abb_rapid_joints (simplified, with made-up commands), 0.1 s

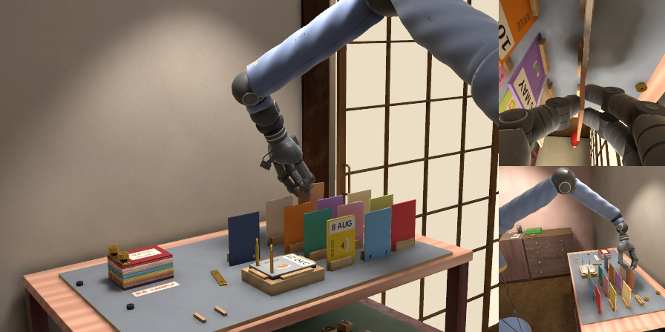R joints -35 127 -9 79 -71 19 137, 517 -981 152, -35 -35 -87, 70 -72 0, 0, tips 0 -11 176, 15 10 178, -15 9 178. Torso joints 616. Base. Camera 377 673 552, 17 -97 -20, -99 -17 -2
MoveAbsJ [-35.3,126.9,-9.0,78.5,-71.4,19.4,136.9], v10, fine, tool0;
g_MoveTo 0.0;
Set_thumb [0.0,-11.1,176.3];
Set_index [15.2,9.9,177.5];
Set_middle [-15.2,9.4,178.1];
Set_torso [616.4];
Set_base [0.0,0.0,0.0];

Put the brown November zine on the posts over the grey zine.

MoveAbsJ [-30.8,130.1,-13.5,80.0,-69.9,22.4,135.9], v300, fine, tool0;
Set_thumb [0.0,11.7,164.0];
Set_index [15.2,-5.6,170.1];
Set_middle [-15.2,-8.7,170.0];
Set_torso [617.4];
